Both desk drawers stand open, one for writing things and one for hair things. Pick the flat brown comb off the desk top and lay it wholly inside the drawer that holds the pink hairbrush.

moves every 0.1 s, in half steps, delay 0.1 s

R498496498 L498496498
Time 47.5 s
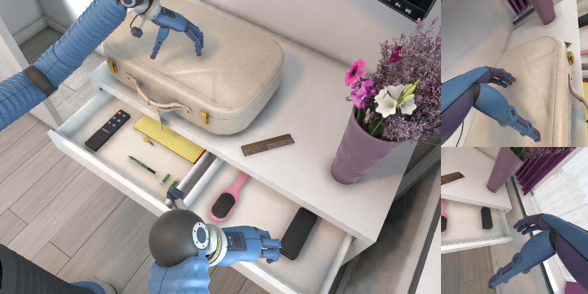C558 R515676294500600500598500520116t515473639i523611642m506611642r489611637e488641165 L474683446500600500402500480116t515527639i523389642m506389642r489389637e361711440

Le489488506
Le471466520
Le457448528
Le453444530
Le458440526
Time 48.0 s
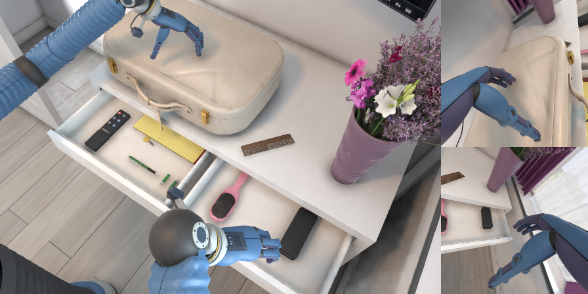C558 R515676294500600500598500520116t515473639i523611642m506611642r489611637e488641165 L474683446499600500402499480116t515527639i523389642m506389642r489388637e355704444

Le460442522
L498494498e463440521
Le465438519
Le469444516
Le474446512
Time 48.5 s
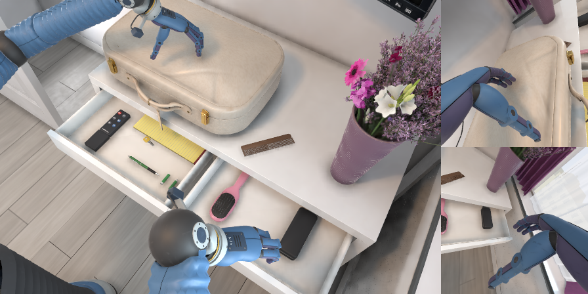C558 R515676294500600500598500520116t515473639i523611642m506611642r489611637e488641165 L474683446499600500402499480116t515527639i523389642m506389642r489388637e344687451

Le480452509
L498494498e483454508
Le485458506
Le489464504
Le487468504
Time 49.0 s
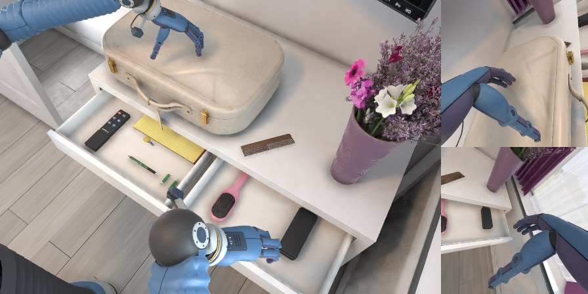C558 R515675294500600500598500520116t515473639i523611642m506611642r489611637e488641165 L475683446499600500402499480116t515527639i523389642m506389642r489388637e337673453

Le492474503
Le496480501
Le496480501
Le496482501
hold
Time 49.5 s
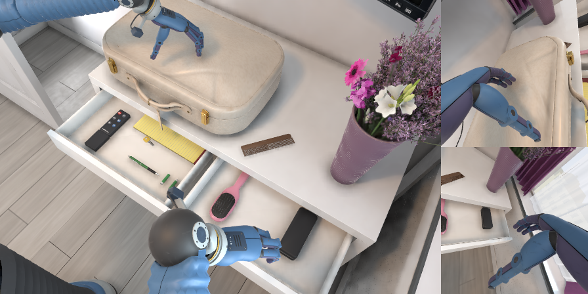C558 R515676294500600500598500520116t515473639i523611642m506611642r489611637e487640165 L474683446500600500402500480116t515527639i523389642m506389642r489388637e334665454

Le502490500
Le498484502
hold
Le498490502
hold
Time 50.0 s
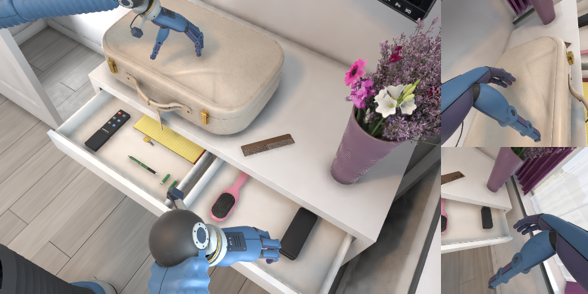C558 R515676294500600500598500520116t515473639i523611642m506611642r489612637e488641165 L474683446500600500402500480116t515527639i523389642m506389642r489388637e333661454

Le500486502
hold
hold
Le502494502
hold
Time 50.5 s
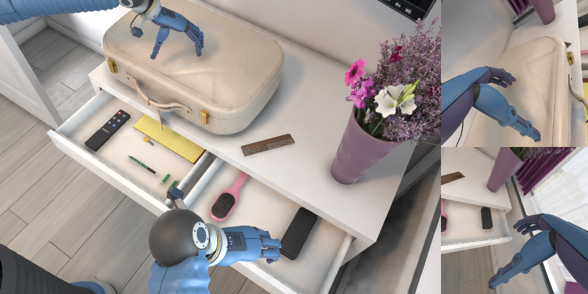C558 R515676294500600500598500520116t515473639i523611642m506611642r489612637e488641165 L475683446500600500402500480116t515527639i523389642m506389642r489388637e332658454

Le502490500
hold
hold
Re505506507 Le502492500
hold
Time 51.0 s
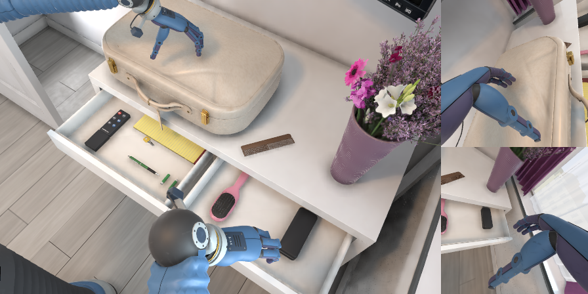C558 R515676294500600500598500520116t515473639i523611642m506611642r489612637e487640165 L474683446500600500402500480116t515527639i523389642m506389642r489388637e332656454

hold
Re503502507 Le502488500
hold
hold
Re505504507 Le502492500
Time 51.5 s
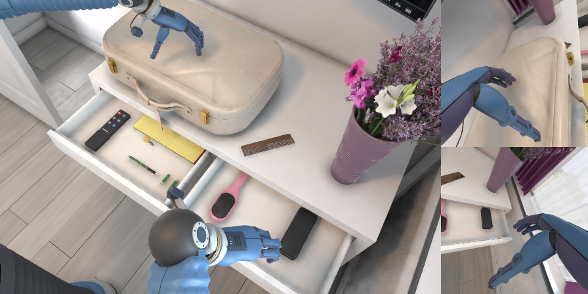C558 R515675294500600500598500520116t515473639i523611642m506611642r489612637e487640165 L474683446500600500402500480116t515527639i523389642m506389642r489388637e331653454

hold
hold
hold
Re505502507 Le502488500
hold
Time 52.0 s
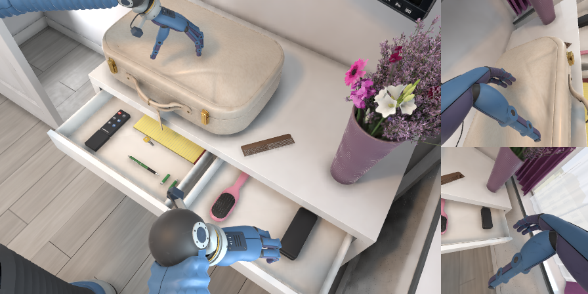C558 R515675294500600500598500520116t515473639i523611642m506611642r489612637e487640165 L474683446500600500402500480116t515527639i523389642m506389642r489388637e331652454

hold
hold
hold
hold
L509482491500506500500t500499501i500502500m500502500r500502500
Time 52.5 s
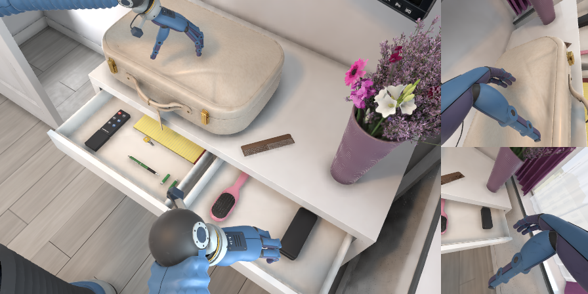C558 R515675294500600500598500520116t515473639i523611642m506611642r489612637e487640165 L475683446500600500402500480116t515527639i523389642m506389642r489388637e331651454

L525466481500512500500t500496502i500505500m500505500r500505500
Re503504507 L543454472500516500500t500493502i500508500m500508500r500508500e553468500
L556452464500520500500t500491502i500510500m500510500r500510500
L571454456502520500500t500489501i500510500m500510500r500510500
L582464449500522500500t500491503i500510500m500511500r500510500
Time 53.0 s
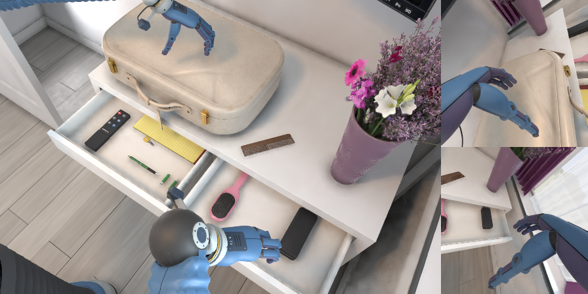C558 R515676294500600500598500520116t515473639i523611642m506611642r489612637e487640165 L485674440499600500400499493104t515519641i523400642m506400642r490399637e340645454

L586472448500524500500t500489500i500510500m500511500r500510500
L584480452500526500500i500505500m500505500r500505500e593466483
L580488453500530498500i500504500m500503500r500504500e590468481
L578492453500534498500t500501499
L584496452500536500500
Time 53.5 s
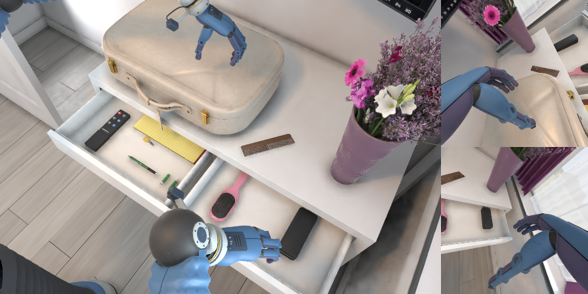C558 R515676294500600500598500520116t515473639i523611642m506611642r489612637e488640165 L507670428499600500402499518083t515510644i523411642m506411642r490410637e363636451

L590502449502536500500t500496499
L593506447502534500500t500498501i500502500m500502500
L593508445500532498500t500492503i500506500m500504500e614498456
L593510445500532498500t500499500i500501500m500501500e612500450
L593512447500530498500t500495501i500502500m500501500e615510444
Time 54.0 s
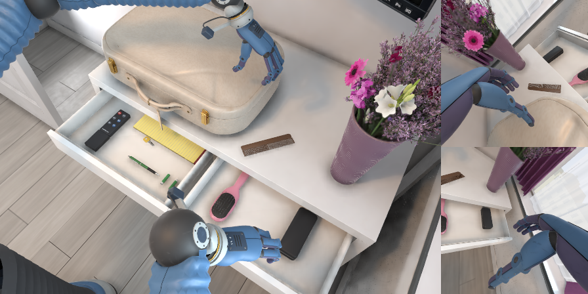C558 R515676294500600500598500520116t515473639i523611642m506611642r489612637e488640165 L532672415498600501412498548072t515502643i523416642m506414642r490411637e390633442

L591518447500532500500t500503498i500496500m500498500e618518437
L586528450500536500500e615526430
L575534456502538500500
L564542465502536500500
L557554468500534498500
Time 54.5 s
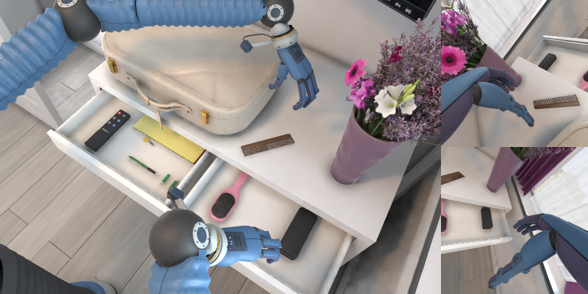C558 R515676294500600500598500520116t515473639i523611642m506611642r489612637e488640166 L554680403498600502432497573077t515504642i523412642m506412642r490411637e418637426

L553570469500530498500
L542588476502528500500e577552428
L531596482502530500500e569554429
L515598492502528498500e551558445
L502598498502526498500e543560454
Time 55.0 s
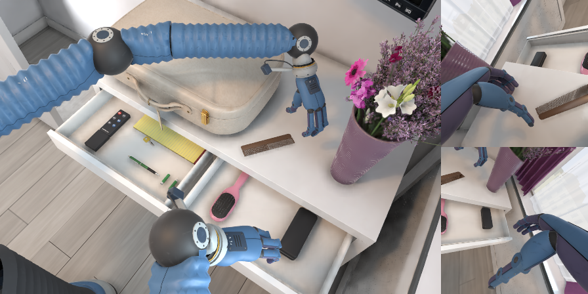C558 R515676294500600500598500520116t515473639i523611642m506611642r489612637e488640166 L566702397499600502455498589077t515504642i523412642m506412642r490411637e437649410

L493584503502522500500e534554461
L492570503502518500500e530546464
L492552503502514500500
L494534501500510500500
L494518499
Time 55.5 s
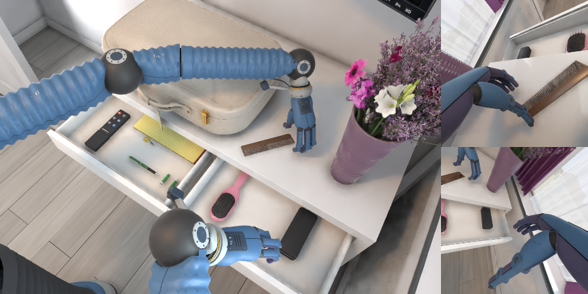C558 R515675294500600500598500520116t515473639i523611642m506611642r489612637e488640166 L566722398499600503471497596077t515504642i523412642m506412642r490411637e442660404

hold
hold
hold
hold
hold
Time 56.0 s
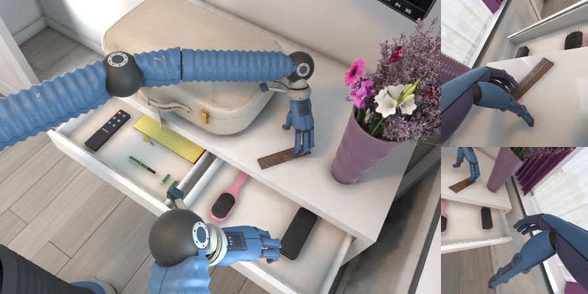C558 R515675294500600500598500520116t515473639i523611642m506611642r489612637e488640166 L565724399499600503472497596077t515504642i523412642m506412642r490411637e442662403

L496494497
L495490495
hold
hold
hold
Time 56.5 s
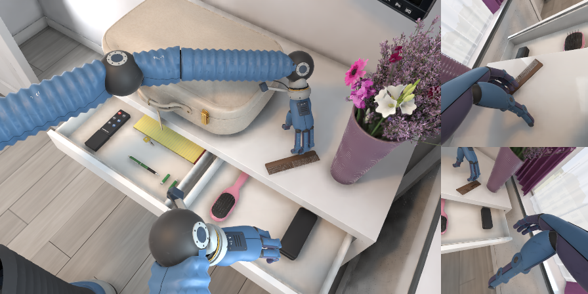C558 R515675294500600500598500520116t515473639i523611642m506611642r489612637e488640166 L565723398499600503472497596077t515504642i523412642m506412642r490411637e442661404

L502498476t500498500i500502500m500502500r500502500
L505498452502498500500t500494501i500506500m500506500r500506500
L506500432502496500500i500509500m500509500r500509500e510502485
L507498428500494500500t500495501i500505500m500505500r500505500e510502485
L507498438t500495501i500505500m500505500r500505500e511506479
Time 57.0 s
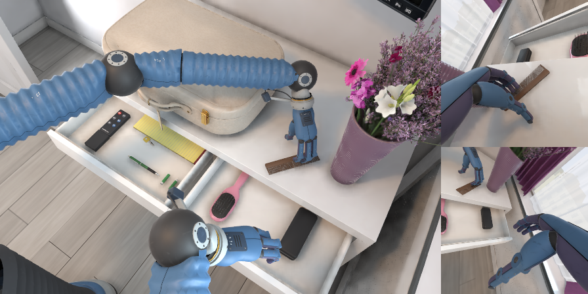C558 R515676294500600500598500520116t515473639i523611642m506611642r489612637e488640166 L567724388499600504470496595064t515498643i523419642m506420642r490419637e442661404

L505498454500496498500t500495501m500501500r500504500e513508484
L502498474t500483503i499510499m500505499r500503500
Lt499499500i500501500m500501500
Lm500501500
Lt500508498
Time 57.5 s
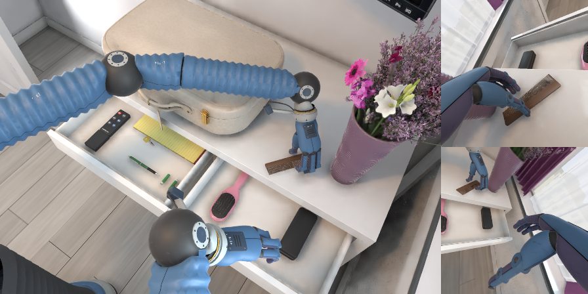C558 R515676294500600500598500520116t515473639i523611642m506611642r489612637e488640166 L568725380499600504468496595049t515489645i523426642m506424642r490423637e442661403

hold
L496500499
L496504499
L498506500
L498506500
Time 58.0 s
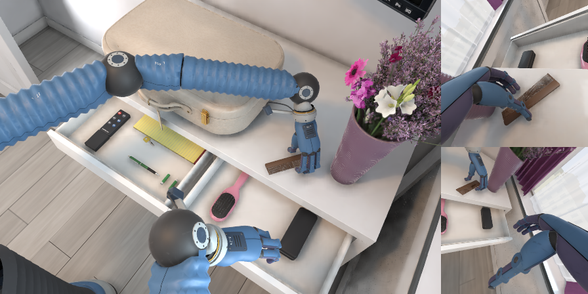C558 R515676294500600500598500520116t515473639i523611642m506611642r489612637e488640166 L568726381499600504468496595055t515494644i523423642m506424642r490423637e442661403

L496508499
L496508499
L498508498
L498508498
L496496497
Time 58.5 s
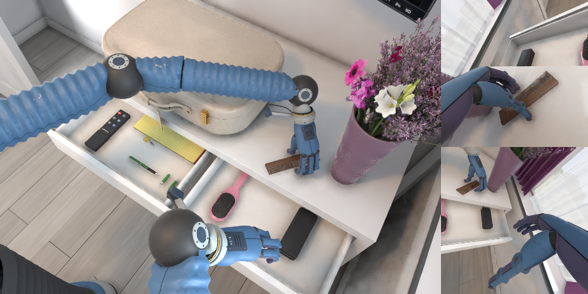C558 R515675294500600500598500520116t515473639i523611642m506611642r489612637e488640166 L568729381499600503468497595055t515494644i523424642m506424642r490423637e442663403

hold
hold
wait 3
L498496498500500500500t500499500i500501500m500501500r500501500
Lt500495500i500504500m500504500r500505500
Li500505500m500505500
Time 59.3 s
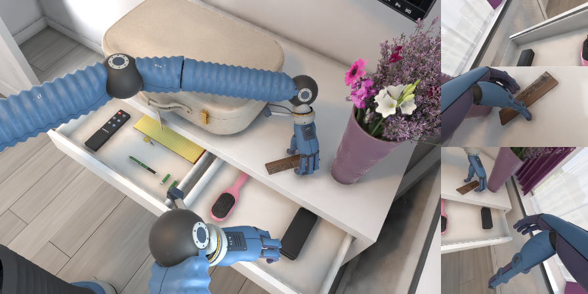C558 R515676294500600500598500520116t515473639i523611642m506611642r489612637e488640166 L568728381499600503468497595055t515494644i523424642m506424642r490423637e442663403

Lt500495500i500505500m500505500r500505500
Lt500495500i500505500m500505500r500505500
Lt499495500i500505500m500505500r500505500
Lt499495500i500505500m500505500r500505500
L498498500t500495500i500505500m500505500r500505500
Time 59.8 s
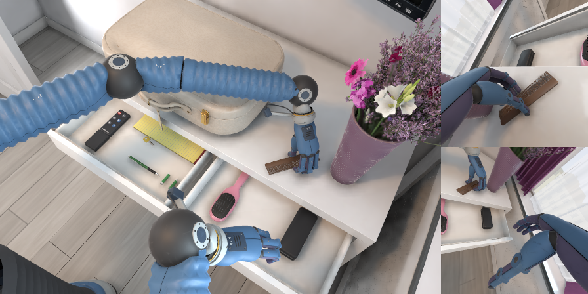C558 R515676294500600500598500520116t515473639i523611642m506611642r489612637e488640166 L568729381499600503468497595037t515484644i523432642m506432642r490431637e442663403

L498500500t500499500i501500500m501500500r500505500
Lt500496500i500501499m500501499
hold
L497500495500496500500
L493498491500490500500
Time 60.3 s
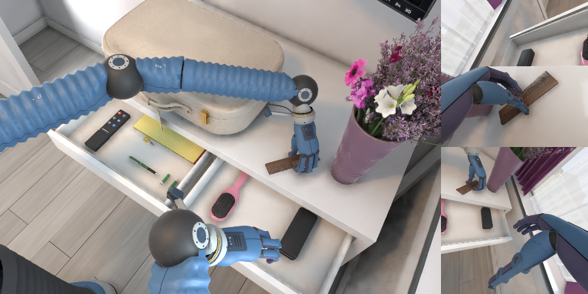C558 R515676294500600500598500520116t515473639i523611642m506611642r489612637e488640166 L568729381499600503468497595034t515482644i523433642m506433642r490438637e442664403

L492498489500484500500
L490500484500480500500
L488500482500476500500
L485500482500472500500
L485500480500468500500t502497500m500502500
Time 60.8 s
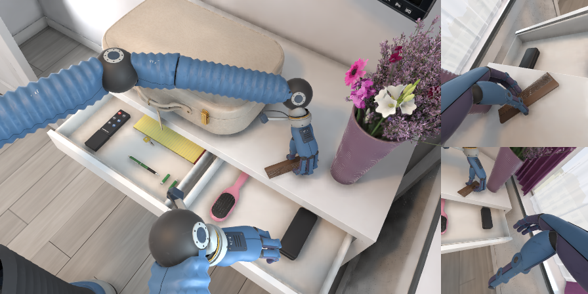C558 R515676294500600500598500520116t515473639i523611642m506611642r489612637e488640166 L566729378499600503454496589034t514482644i523433642m506432642r490438637e438663409

L485500480500466500500
L485500478500466500500
L485498480500466500500
L487500480498468500500t503497501
L488500482498470500500
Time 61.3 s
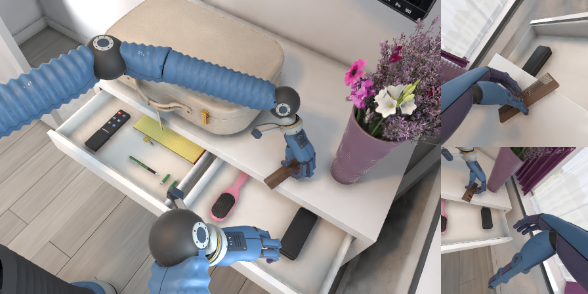C558 R515676294500600500598500520116t515473639i523611642m506611642r489612637e488640166 L563729374498600503431496572034t514482644i523433642m506432642r490438637e431659416

L483500475500476500500
L477498464500482500500
L475498464500486500500
L478500470500490500500
L487500480
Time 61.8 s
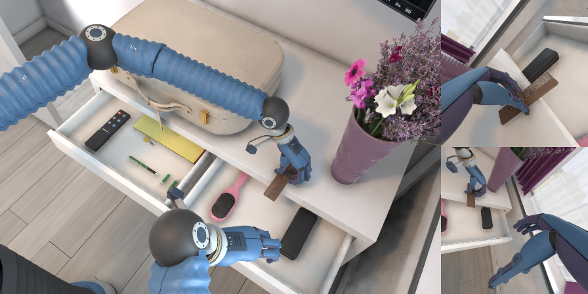C558 R515676294500600500598500520116t515473639i523611642m506611642r489612637e488640166 L558729367497600502418497557034t516483645i523434641m506433642r490438637e427654420

L494500489
hold
hold
L496494497500504500500t500496500
L497488495498508500500t500499500m500501500
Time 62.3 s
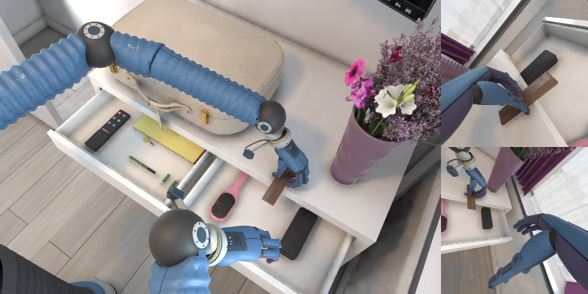C558 R515676294500600500598500520116t515473639i523611642m506611642r489612637e488640166 L557729365497600502417497555034t516483645i523434641m506433642r490438637e427653420

L492486489494506497500t500501500i500499500m500499500
L483486479489502492500r500499500
L470490471482500487500t500505500i500496500m500496500r500494500
L463496462474498486500t499508499i500493500m500494500r500488500e465532529
L463506462474498486500t499511499i500490501m500491500r500487500e461538529
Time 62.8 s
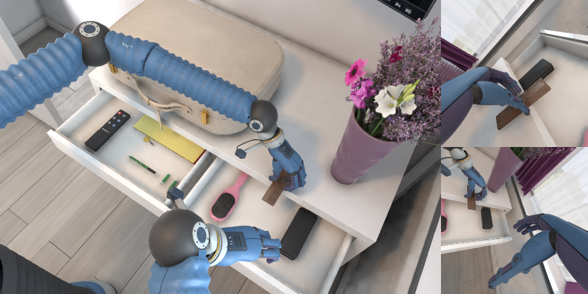C558 R515675294500600500598500520116t515473639i523611642m506611642r489612637e488640166 L553727360504600492419508558039t516485645i523431641m506430642r490434637e422656424

L469516465476498486500r500490500e466544523
L477526476483498489500t500505499e480544513
L488530486491500495500e496538501
L495518493
L497504495498500500500
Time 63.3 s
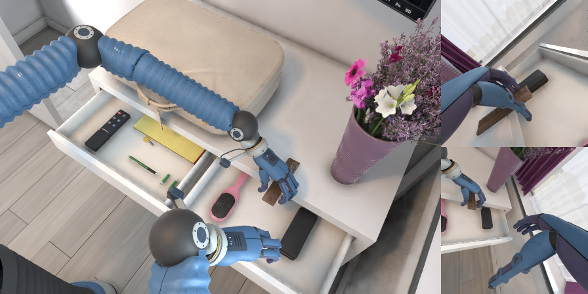C558 R515676294500600500598500520116t515473639i523611642m506611642r489612637e488640166 L548733353512596477420524555057t515494644i523422642m506422642r490421637e414664430

L498496498
hold
Lt500498500i500502500m500502500r500502500
Lt500495501i500505500m500505500r500505500
Lt500495501i500506500r500505500
Lt500495500i500506500m500505500r500505500
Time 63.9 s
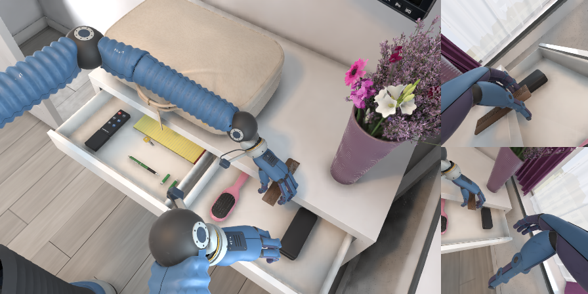C558 R515676294500600500598500520116t515473639i523611642m506611642r489612637e488640166 L548733353513596476419524554052t515492644i523425642m506425642r490424638e414665430

Lt500501500i500502500m500505500r500505500
Li500500499m500505500r500505500
Lt500497501i500503499m500499500r500501500
Lt500489501i499505499m500499499r500501500
Lt500485501i499507499m500500499
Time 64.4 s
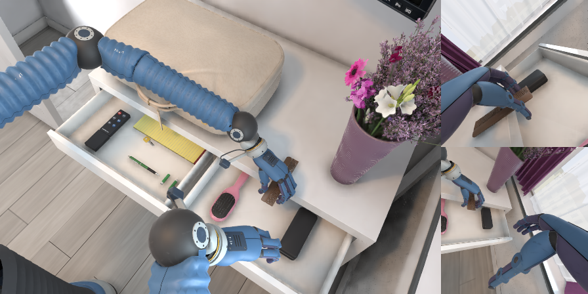C558 R515676294500600500598500520116t515473639i523611642m506611642r489612637e488640166 L548733353513596476419524554047t515491644i523429642m506430642r490430638e414665430

Li499507499m500503499
Li499509498m500504499r500503499
hold
hold
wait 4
L494488489
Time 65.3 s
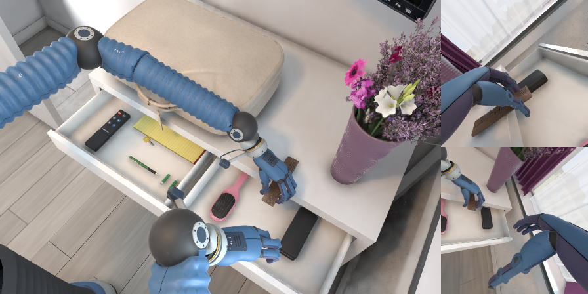C558 R515676294500600500598500520116t515473639i523611642m506611642r489612637e488640166 L548733353513596476419524554042t515486645i523429642m506429642r490429638e414665430

L488478482
L480470473
L471468463
L463476448501500506500
L456484439501500510500e516472490
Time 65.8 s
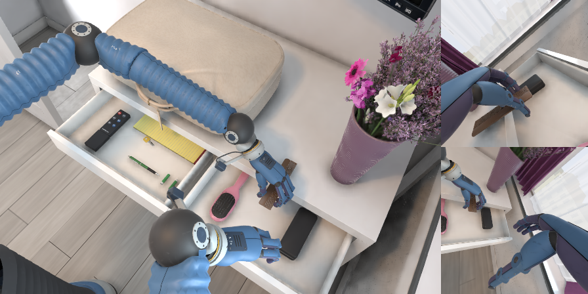C558 R515675294500600500598500520116t515473639i523611642m506611642r489612637e488640166 L544729348513596476419524554042t515486645i523429642m506429642r490429638e413661431

L450492430500500512500e520472487
L448498426500500514500e520478485
L452516430501502518500e527492480
L460534442501502520500e534506475
L479564467502502525500e536528473
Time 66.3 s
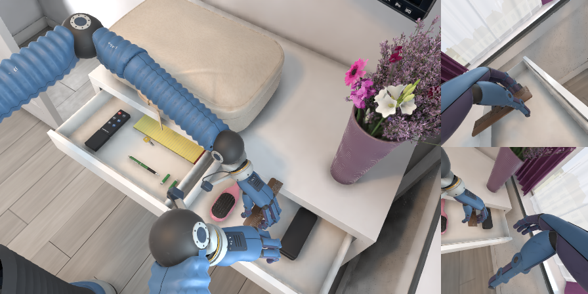C558 R515675294500600500598500520116t515473639i523611642m506611642r489612637e488640166 L531728331501597477417514554042t515486645i523429642m506429642r490429638e416653429

L497578490502502525500e539544469
L506578503501500518500e532548472
L503568505501500510500e521544479
L502556502e514536484
L500546500
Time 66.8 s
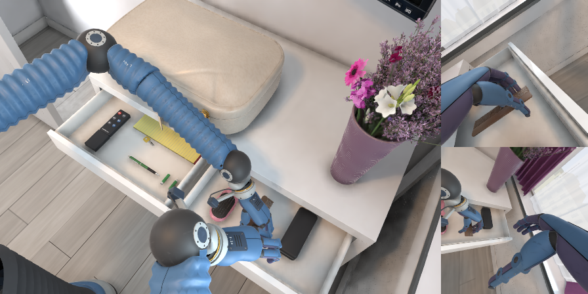C558 R515676294500600500598500520116t515473639i523611642m506611642r489612637e488640166 L529748328484596478417499555042t515486645i523429642m506429642r490429638e424662423

L498534498t499490501i500509498m500503500
L498522498
L500508498
L498500500
hold
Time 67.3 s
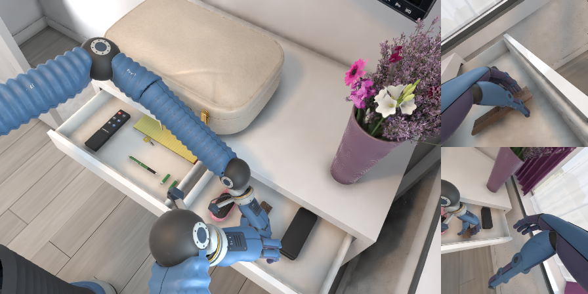C558 R515676294500600500598500520116t515473639i523611642m506611642r489612637e488640166 L529756328483596478417498555042t514487645i523430642m506430642r490430638e425666422

hold
Lt500492500i499506498m500502499r500502500
Lt500497500i500502500m500501500r500501500
Lt500500501i500499500m500499500r500499500
Lt500500501
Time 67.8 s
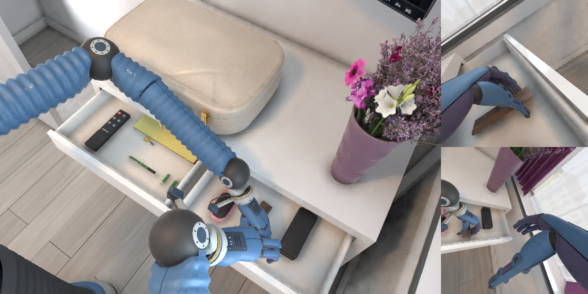C558 R515676294500600500598500520116t515473639i523611642m506611642r489612637e488640166 L529756328484596478417499555043t514488644i523429643m506430642r490429638e424666422

Li500499500m500499500r500498500
Lt500501499i500499500m500498500
Lt500503499i500497500m500496500r500496500
Lt500507499i500493500m500491501r500491500
Lt501510498i500491499m500487500r500488500
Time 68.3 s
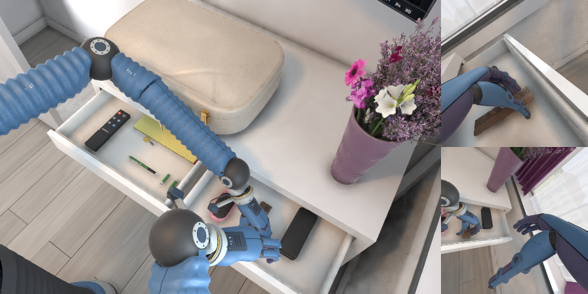C558 R515676294500600500598500520116t515473639i523611642m506611642r489612637e488640166 L529757328484596478417499555049t514491644i523426643m506427642r490427637e424666422

Lt501507499i500493500m500488500r500488500
Lm500491500r500491500
Lt500501500
L498494498r500498500
L498478498m499499501
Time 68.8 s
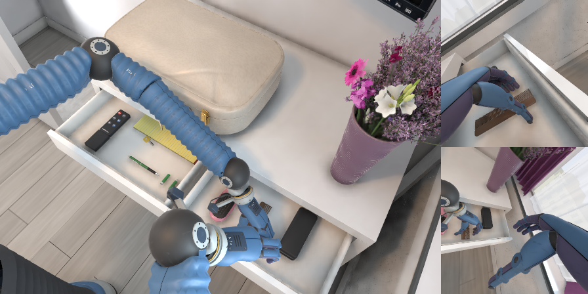C558 R515676294500600500598500520116t515473639i523611642m506611642r489612637e488640166 L529756328484596478417499555068t515499643i523418643m506413642r490412637e424666422

L500456498m500502501r500503500
L500430498m500505500r500505500e500470502
L497412495e502458502
L495396493507500495500e500442502
L493392491514500490500m500501500r500501500e498434502
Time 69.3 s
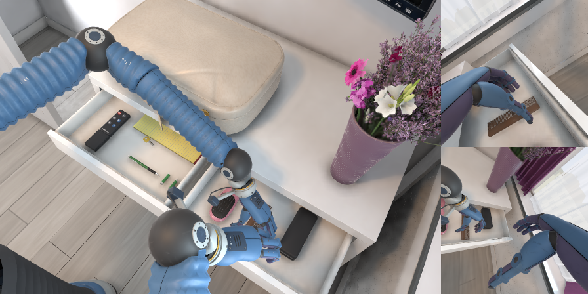C558 R515676294500600500598500520116t515473639i523611642m506611642r489612637e488640166 L529742328484596478417499555067t515499643i523418643m506417642r490417637e423659423

L492388487520500485500e501416494
L488402486525500483500e501424492
L490414486525500483500e501434490
L492436489520500487500e506454487
L497460492e505474491
